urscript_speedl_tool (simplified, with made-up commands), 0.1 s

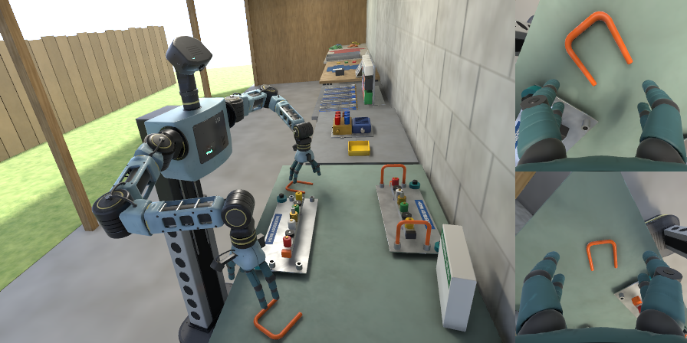R -86 587 599, 1 100 0, -63 0 77, 112, tips 18 -65 131, 19 65 131, -19 65 131, -19 -65 131. L 137 679 1341, -2 100 3, 92 1 40, 112, tips 18 64 131, 19 -65 131, -19 -65 131, -19 65 131. Base. Camera 1607, -5 43 90, 99 12 0

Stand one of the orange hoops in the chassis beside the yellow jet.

right: speedl(in_tool([0.000, 0.000, 0.000, 0.00, 0.00, 0.00]), a=5)
right: rq_move(0)
right: set_thumb([0.000, 0.000, 0.000])
right: set_index([0.000, 0.000, 0.000])
right: set_middle([0.000, 0.000, 0.000])
right: set_ring([0.000, 0.000, 0.000])
left: speedl(in_tool([0.158, 0.011, 0.040, 0.04, -0.04, -1.35]), a=5)
left: rq_move(0)
left: set_thumb([0.000, 0.000, 0.000])
left: set_index([0.000, 0.000, 0.000])
left: set_middle([0.000, 0.000, 0.000])
left: set_ring([0.000, 0.000, 0.000])
set_base([0.000, 0.000, 0.00])
